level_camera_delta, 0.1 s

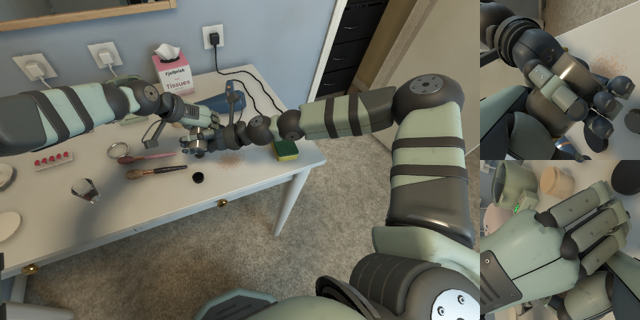R -144 418 377, -95 -11 -29, -26 81 53, 4, tips 17 29 101, 17 51 103, 4 40 102, -11 45 100. L -105 436 446, -3 86 51, -100 -2 -2, 57, tips 13 -2 104, 17 -78 105, 3 -66 105, -11 -67 102. Camera 541, 0 80 61, 100 0 0

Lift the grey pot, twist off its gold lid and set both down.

R499499500501500500496t501522492i499487496m500498499r500499499 L500501500500500500501t500502499i500506500m500498500r500499500
